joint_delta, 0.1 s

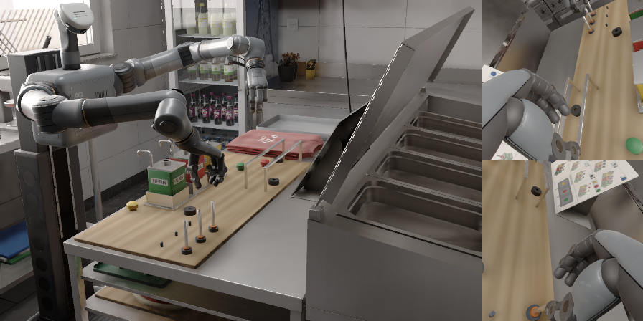R joints 77 57 -61 60 113 -70 -44, 713 -259 150, -1 1 -100, 50 87 0, 30, tips 17 23 123, 26 69 125, 6 69 125, -13 40 67. L joints 83 80 -66 92 118 -66 -25, 624 254 241, -1 0 -100, -57 82 0, 36, tips 17 -21 124, 26 -73 124, 6 -73 124, -13 -40 67. Torso joints 632. Base. Camera 1389 -1451 649, -41 86 -31, 90 43 -2

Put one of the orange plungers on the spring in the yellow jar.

R495460505433489506466499t500502499i500499500m500498500r500500500 L500502500503500500502501t500500500i500500500m500500500r500500500
